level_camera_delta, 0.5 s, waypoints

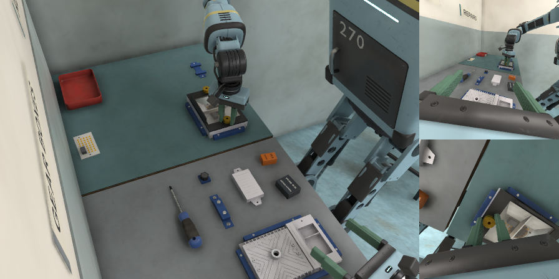R 73 822 872, 0 100 0, -93 0 37, 25. L 266 690 389, -65 7 76, 76 16 63, 110. Base. Camera 873, 2 72 69, 100 -2 0

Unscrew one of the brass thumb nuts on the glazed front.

R501500500500554500515 L501500500500500500500 B500500500
